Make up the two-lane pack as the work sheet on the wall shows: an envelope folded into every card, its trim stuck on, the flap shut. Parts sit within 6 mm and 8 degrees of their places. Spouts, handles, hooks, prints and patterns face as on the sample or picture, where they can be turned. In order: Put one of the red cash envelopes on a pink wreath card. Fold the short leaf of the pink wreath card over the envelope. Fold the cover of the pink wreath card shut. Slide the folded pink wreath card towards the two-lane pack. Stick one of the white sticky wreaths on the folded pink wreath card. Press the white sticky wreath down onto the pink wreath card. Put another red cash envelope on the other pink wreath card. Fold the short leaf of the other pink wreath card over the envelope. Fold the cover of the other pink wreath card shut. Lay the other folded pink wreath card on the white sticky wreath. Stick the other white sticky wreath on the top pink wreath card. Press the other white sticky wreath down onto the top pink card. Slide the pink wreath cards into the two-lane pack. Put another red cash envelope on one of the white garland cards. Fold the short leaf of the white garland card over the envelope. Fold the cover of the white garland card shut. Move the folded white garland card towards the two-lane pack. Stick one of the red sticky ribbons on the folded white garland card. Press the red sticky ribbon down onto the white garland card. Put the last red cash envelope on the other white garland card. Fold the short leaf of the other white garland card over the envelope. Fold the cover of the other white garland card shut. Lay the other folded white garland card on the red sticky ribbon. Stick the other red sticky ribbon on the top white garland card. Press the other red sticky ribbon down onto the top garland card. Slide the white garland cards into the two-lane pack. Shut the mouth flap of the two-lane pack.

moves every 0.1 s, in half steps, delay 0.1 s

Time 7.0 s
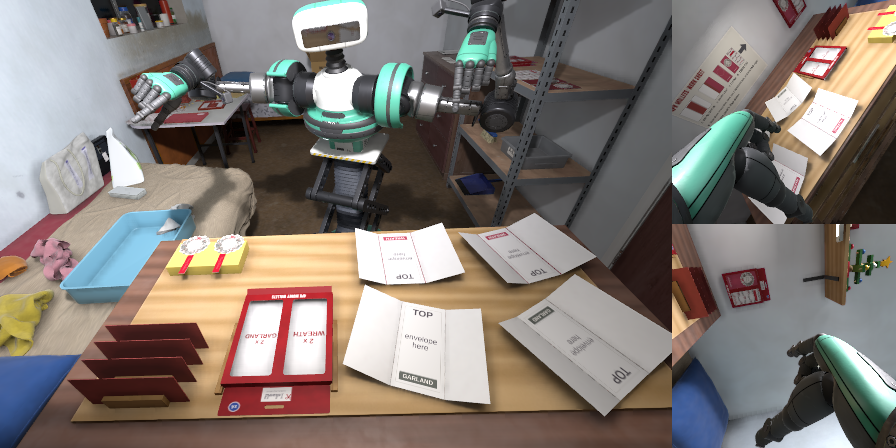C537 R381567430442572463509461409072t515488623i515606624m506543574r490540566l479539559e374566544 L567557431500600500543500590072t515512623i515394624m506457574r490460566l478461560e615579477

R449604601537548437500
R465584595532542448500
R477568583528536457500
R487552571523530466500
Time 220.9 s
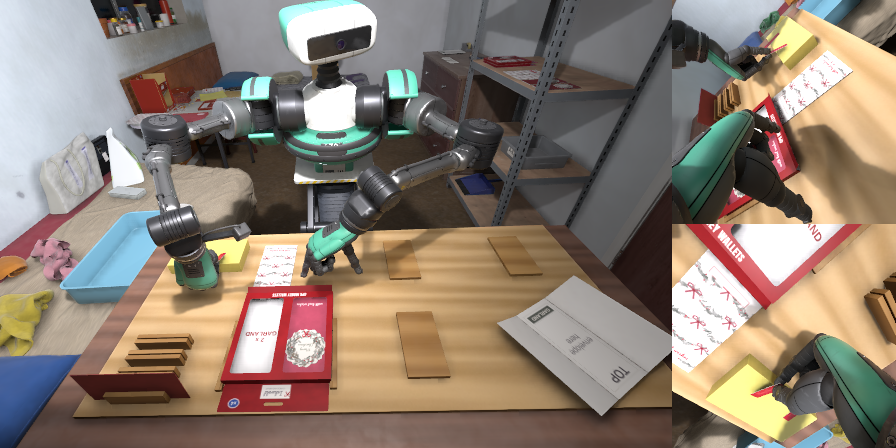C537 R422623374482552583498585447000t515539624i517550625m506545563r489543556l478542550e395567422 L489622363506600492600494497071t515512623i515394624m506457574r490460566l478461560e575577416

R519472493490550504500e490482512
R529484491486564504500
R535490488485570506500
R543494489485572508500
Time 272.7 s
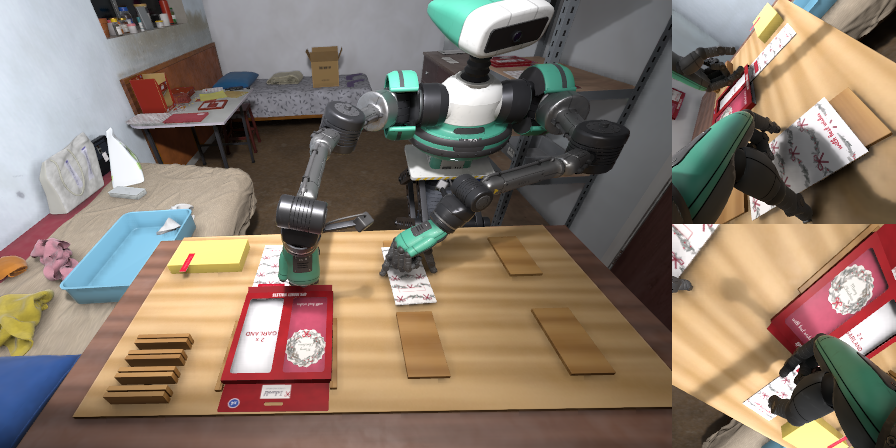C537 R475617368480552583499585447015t515526624i515568625m506544574r490540566l479539559e498566421 L533633372500599484600500503071t515512623i515394624m506456575r490460566l478461560e636578407

L500500500
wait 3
Lt500493501i500505501
L498500500t500488502i500511502
Lt500486501i500511501e496512503
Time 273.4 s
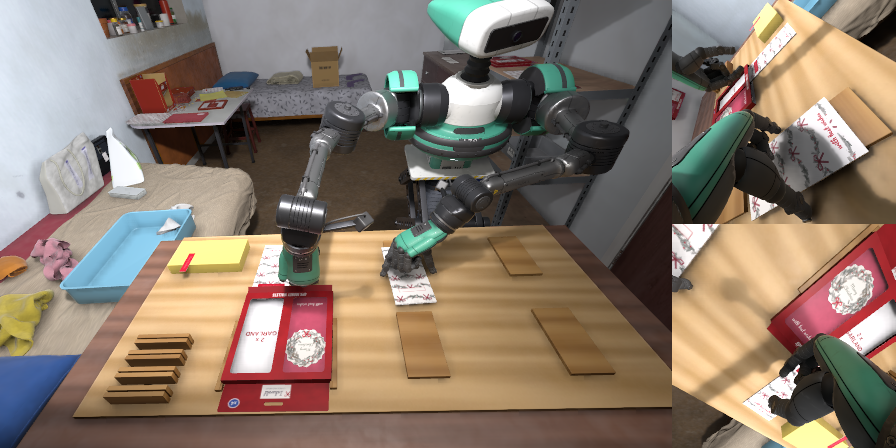C537 R475617368480552583499585447015t515526624i515568625m506544574r490540566l479539559e498566421 L533633372500599484600500503063t515507624i515400625m506456575r490460566l478461560e636579407

L496500501i500513500
Lt500502501i500501501
L500500500t500499501i500504502m500500497r500499498l501500498
Lr500500497l501500497
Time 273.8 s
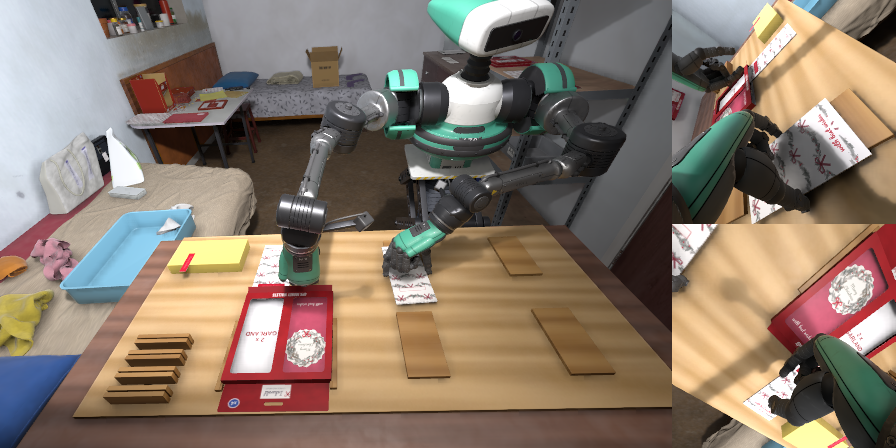C537 R476617368480552583499585447015t515526624i515568625m506544574r490540566l479539559e498566421 L533634372500599484600500503059t515505625i515404626m506456574r490460566l479461560e636580407

Lt500496501m500500497r500500497
Lm500500497r500500497l500500497
L500500500m500500497r500500497
Lm500500497r500500497l500500498
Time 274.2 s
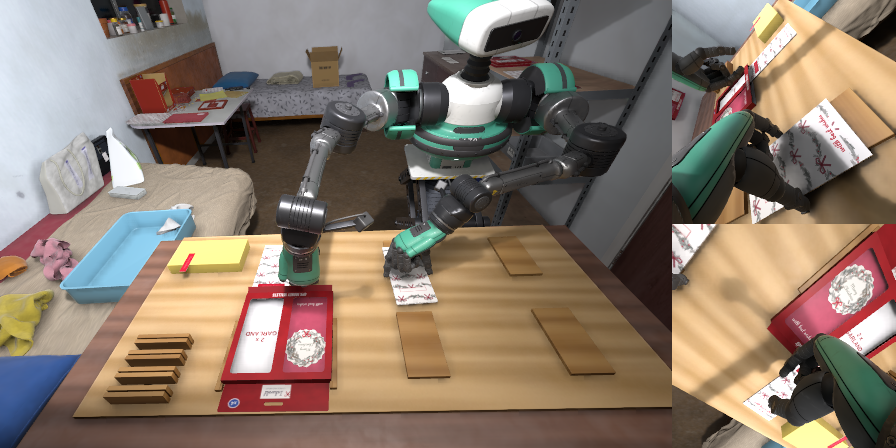C537 R476617368480552583499585447015t515526624i515568625m506544574r490540566l479539559e498566421 L533633372500599484600500503058t515504625i515405626m506456569r490460561l479461556e636580407

Lm500500497r500499498l500499498
hold
R503500504496500499500 Li501504500m500500498r500499499
R508500511487498496500 L500498500498500500500r500499498l500499499
R514500522476496492500 Lt500496501
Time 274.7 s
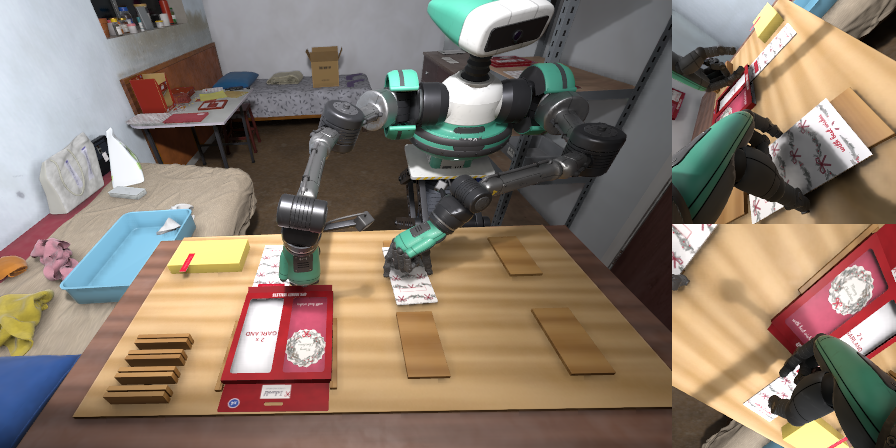C537 R476617368480555581501583444015t515526624i515568625m506544574r490540566l479539559e494565424 L533633372500599484600500503058t515504625i515406626m506456566r490459559l478459554e636580407

R522500535468494487500
R529502542461494486500
R537504551450494482500 L500496502m500499499
R542506560442492479500 L500494500
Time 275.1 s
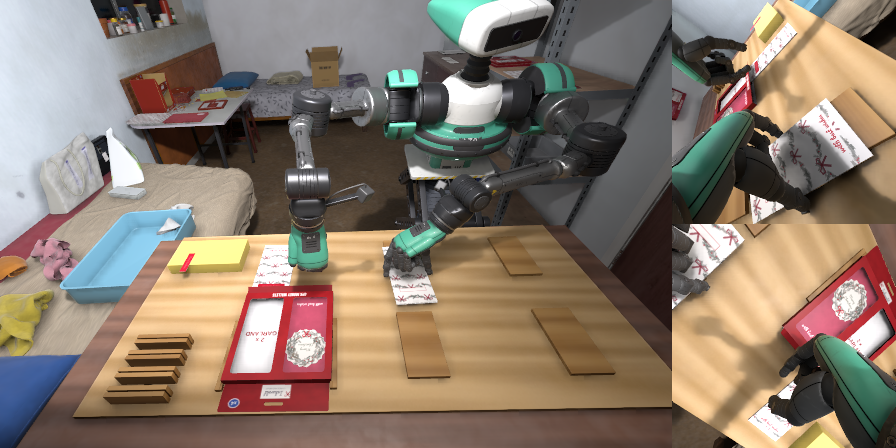C537 R482619375482575563510565425015t515526624i515568625m506544574r490540566l479539559e476563445 L533633372500599483600500503058t515504625i515406626m506456566r490458558l478459553e636580407

R545506566435490476500 L500492500
R545506568433490474500 L500492502
R546508570435490474500 L500494502
R546512570435490474500e502578674 Li499504501
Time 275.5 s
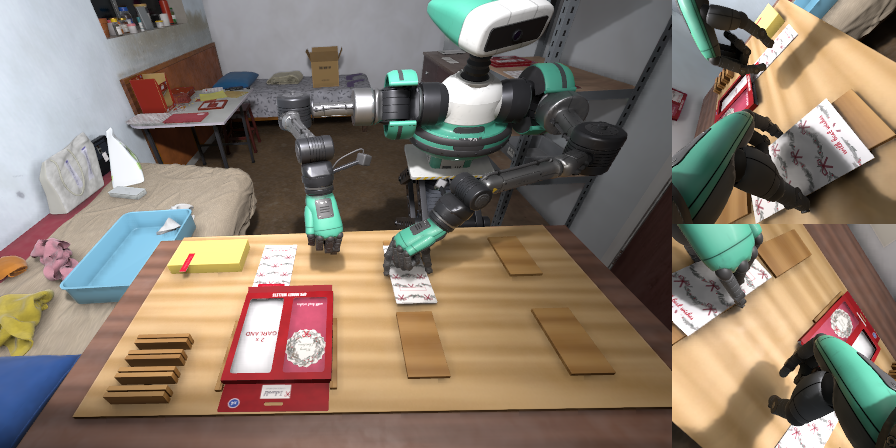C537 R491621387493597523524524406015t515526624i515568625m506544574r490540566l479539559e464574479 L533632372500599483600500503057t515503626i516406626m506455565r490458558l478459553e636579407

R545514568435490476500e524582674
R545516568435490476500 Lt501497500
R543514566438490478500
R540514562442490477500
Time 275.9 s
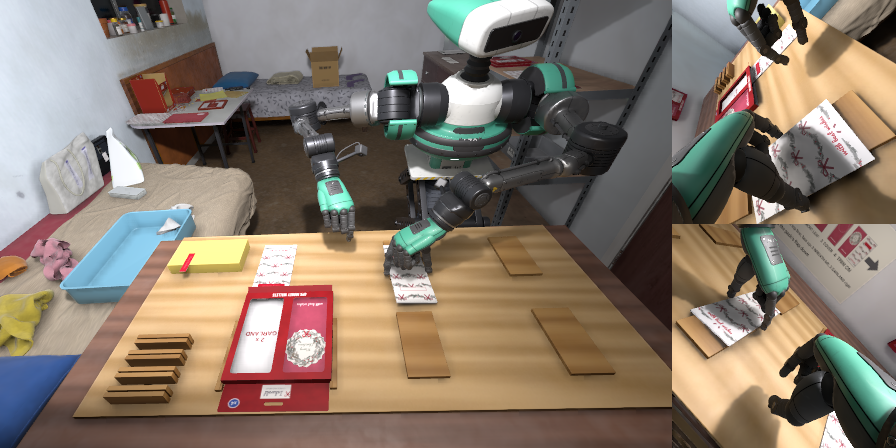C537 R501624399509597479531477408015t515526624i515568625m506544574r490540566l479539559e472589513 L533632372500599483600500503056t515503625i515407626m506455565r490458558l478459553e636579407

R532512546452492481500
R521510529468496487500e555522562 Li501504500
R510506515485498494500
R503504508495498497500
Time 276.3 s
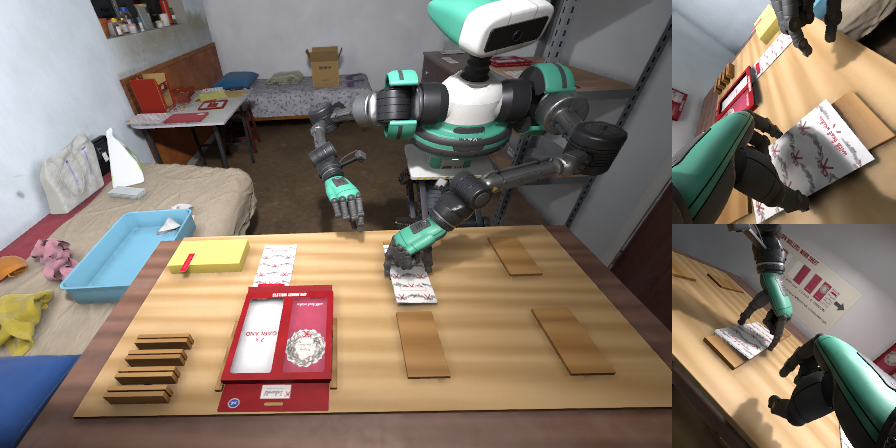C537 R506625405519588456531452418015t515526624i515568625m506544574r490540566l479539559e484595528 L533632372500599483600500503056t515502625i515407626m506455565r490458558l478459553e636579407

Lt500496500i500505500
Lt500496501
Lt500495501
Lt500499500i500501500
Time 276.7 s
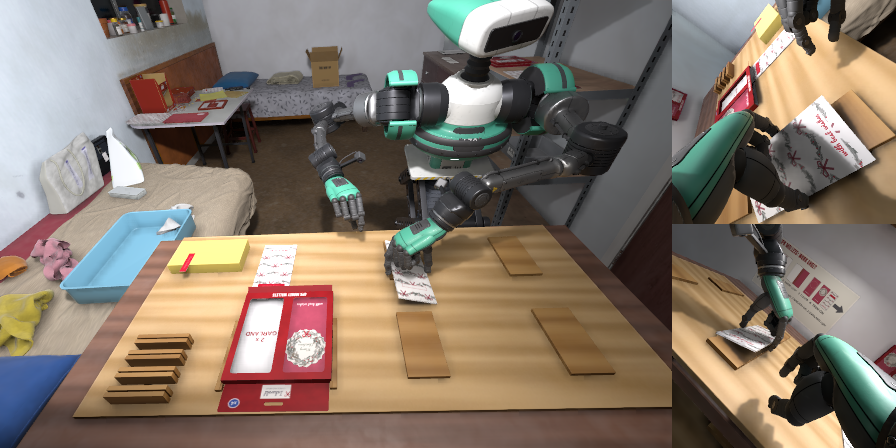C537 R506625405520588456531452418015t515526624i515568625m506544574r490540566l479539559e485595528 L533632372500599483600500503051t515499626i515411626m506455565r490458558l478459553e636579407

Lt500502499i500497500
L500498500t500504499i500495500
Lt500505500i500495500
Lt500504500i500496500
